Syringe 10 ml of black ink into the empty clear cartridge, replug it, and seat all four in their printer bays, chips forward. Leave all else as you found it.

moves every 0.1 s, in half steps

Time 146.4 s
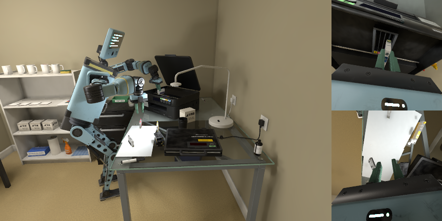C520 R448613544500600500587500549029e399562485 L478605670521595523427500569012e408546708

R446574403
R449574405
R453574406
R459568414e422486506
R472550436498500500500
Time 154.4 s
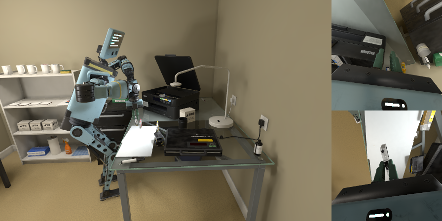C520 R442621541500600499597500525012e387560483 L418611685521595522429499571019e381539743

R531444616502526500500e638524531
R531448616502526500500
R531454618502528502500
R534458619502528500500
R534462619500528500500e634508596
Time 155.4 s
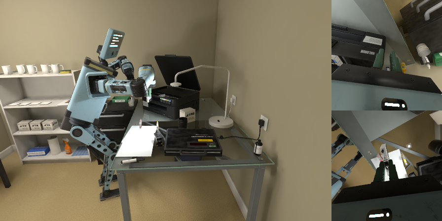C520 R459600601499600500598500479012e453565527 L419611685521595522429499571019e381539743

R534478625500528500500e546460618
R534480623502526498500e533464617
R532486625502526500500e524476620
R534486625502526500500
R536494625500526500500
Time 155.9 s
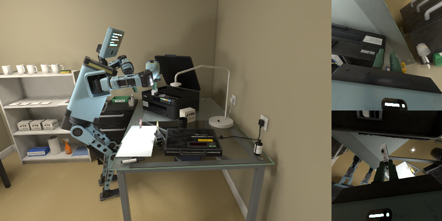C520 R469594638499600499588501453012e462557559 L418611685521595522429499571019e381538743

R536504625500526498500
R534506625502526498500
R532516620502526500500
R533526609502524498500
R529538590502520498500
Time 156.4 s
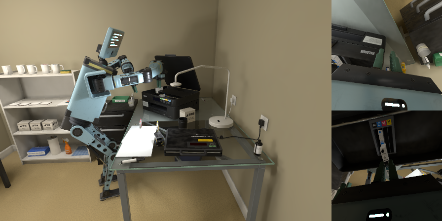C520 R478598669499600500575500433012e457557593 L418611685521595522429499571019e381538743

R521542568500516498500
R514534537500510498500 L500500500
R507518513
R504508500502500500500
R502504500
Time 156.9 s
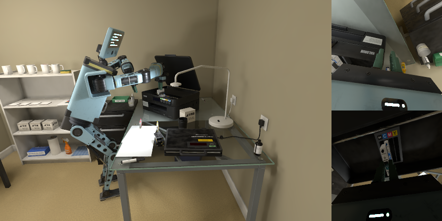C520 R480604676500600500570500429012e452559605 L419611685521595522429500571019e381538743

hold
R500502500
hold
hold
R500500500
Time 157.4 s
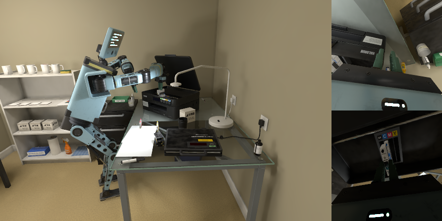C520 R480604676500600500571500429012e453560605 L418611685521595522429500571019e381538743

hold
hold
R497502508498498498500
R494504517493498495500
R491508513491498489500
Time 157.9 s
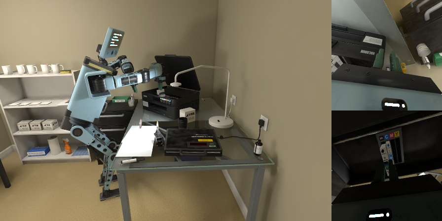C520 R479605678503600497571496430012e451559608 L419611685521595522429500571019e381538743

R490512505489500485500
R494520501484500483500
R496524502482500484500
R498526502489500489500
R500524500
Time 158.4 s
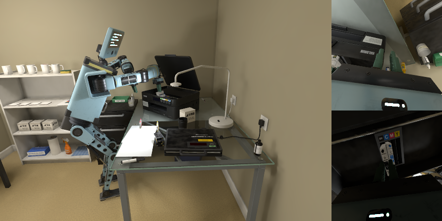C520 R478610679515598485570479431012e448561613 L418611685521595522429500571019e381538743

R504518498
R502512500
R501508506
R501510510500500502500
R505510506509500509500
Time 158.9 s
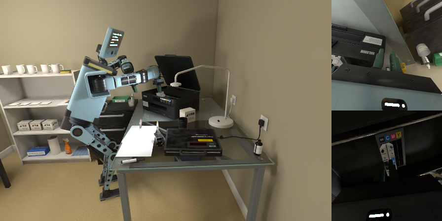C520 R478612680514598486570480431012e447562614 L418611685522595522429500571019e381538743

R508510497516500517500
R511508489520500520500
R507506489520500518500
R505504493511500511500
hold
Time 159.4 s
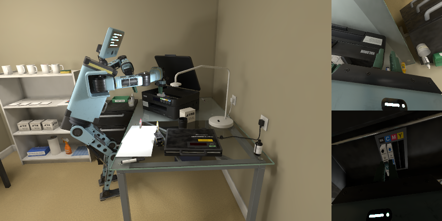C520 R480614678500600500571500430012e452565606 L418611685521595522429500571019e381538743

hold
hold
R500506498
R500514498500500500510
R500512498500500500504
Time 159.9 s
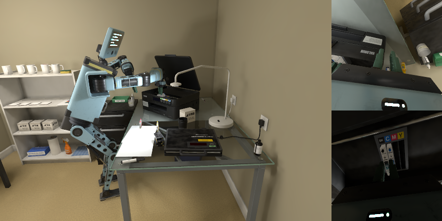C520 R480616678500600500571500430021e452566606 L418611685521595522429500571019e381538743

hold
R500500500
hold
hold
R500498500500500500484
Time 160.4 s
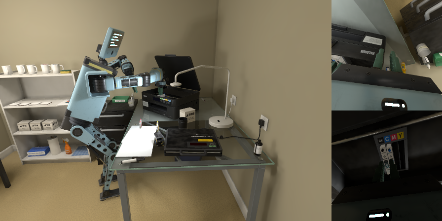C520 R480616678500600500571500430009e452567606 L418611685521595522429500571019e381538743

hold
hold
hold
R500502500
R500506500
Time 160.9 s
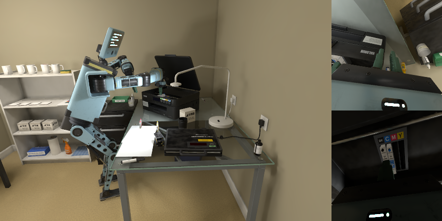C520 R480616678500600500571500430000e452567606 L418611685521595522429500571019e381538743

R500512500
hold
hold
hold
R500500500
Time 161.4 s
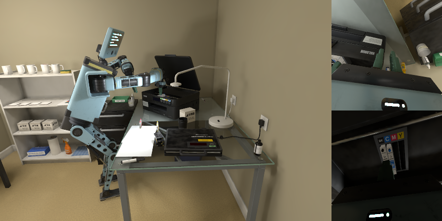C520 R480616678501600500571500430000e452567606 L418611685521595522429500571019e381538743

R498488498
R492466485500496500500e512476479
R487446465500490500510
R476446436500484500508
R466458415500480502511
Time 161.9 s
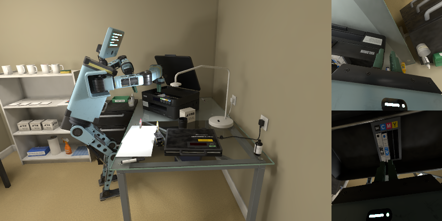C520 R476606668501600500577500436006e456562596 L418611685522595522429500571019e381538743

R458476400500476502500 L500500500
R453492392500474500508
R451508388498474500500e519508382
R453514388498474502505
R453522388500474502500
